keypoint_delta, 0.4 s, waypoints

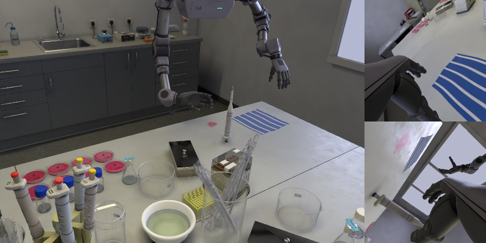R 138 658 1499, 60 0 -80, 80 0 60, 72, tips 15 3 125, 24 90 125, 5 90 125, -15 91 122, -37 90 108. L 561 599 1751, 0 100 0, -30 0 95, 96, tips 15 12 123, 26 -105 124, 5 -106 125, -16 -106 122, -40 -102 103. Base. Camera 802, 2 44 90, 100 -4 0

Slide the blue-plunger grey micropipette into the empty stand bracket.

R501500500496500497504500503t500500500i500500500m500501500r500500500l499500500 L501500500500499500500499500 B514468575
